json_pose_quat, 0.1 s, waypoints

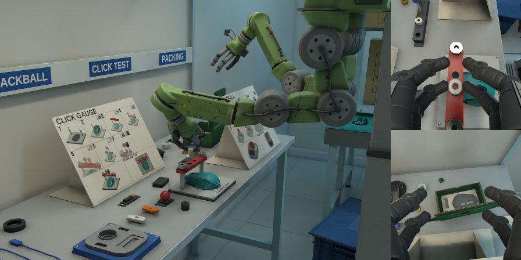R 603 -352 365, 67 -6 -74, -9 -100 0, 74, tips 18 -45 146, 18 45 147, -18 45 147, -18 -45 147. L 487 147 149, 0 -68 -74, -100 0 0, 15, tips 19 16 147, 18 -16 147, -18 -17 146, -18 16 146. Base. Camera -142 1380 562, 43 -86 -25, -89 -45 1
{"right": {"position": [0.603, -0.352, 0.365], "rotation": [0.015, 0.933, -0.040, 0.358], "gripper": 0.074, "thumb": [0.018, -0.045, 0.146], "index": [0.018, 0.045, 0.147], "middle": [-0.018, 0.045, 0.147], "ring": [-0.018, -0.045, 0.147]}, "left": {"position": [0.487, 0.147, 0.149], "rotation": [0.257, 0.658, -0.660, 0.256], "gripper": 0.015, "thumb": [0.019, 0.016, 0.147], "index": [0.018, -0.016, 0.147], "middle": [-0.018, -0.017, 0.146], "ring": [-0.018, 0.016, 0.146]}, "base": [0.000, 0.000, 0.000]}

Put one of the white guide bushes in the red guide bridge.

{"right": {"position": [0.603, -0.351, 0.365], "rotation": [0.014, 0.933, -0.037, 0.357]}, "left": {"position": [0.486, 0.132, 0.143], "rotation": [0.258, 0.657, -0.660, 0.257], "thumb": [0.018, 0.016, 0.147], "middle": [-0.018, -0.004, 0.141], "ring": [-0.018, 0.005, 0.142]}}
